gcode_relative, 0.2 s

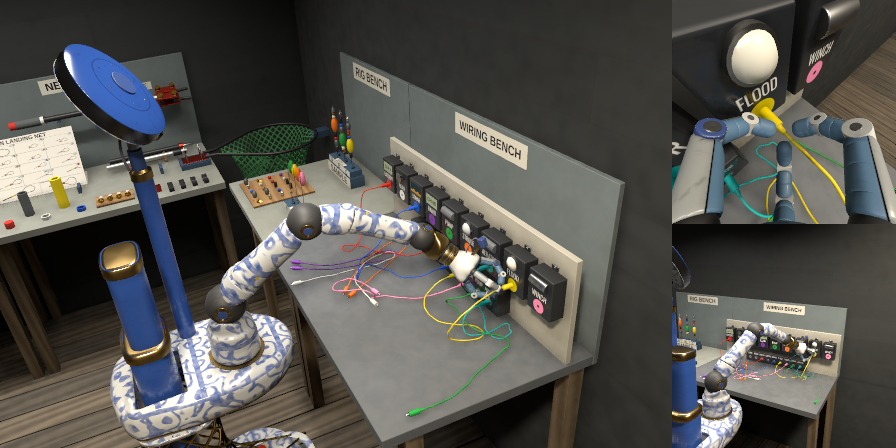R 744 -292 984, 59 -62 -52, -81 -45 -38, 21, tips 0 -18 132, 16 9 133, -16 9 133. Base. Camera -45 -1334 1930, 28 83 -49, 92 -37 -10

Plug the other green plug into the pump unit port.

G91 G1 X-2.0 Y1.8 Z1.4 A0.0 B0.0 C0.0 S20.3
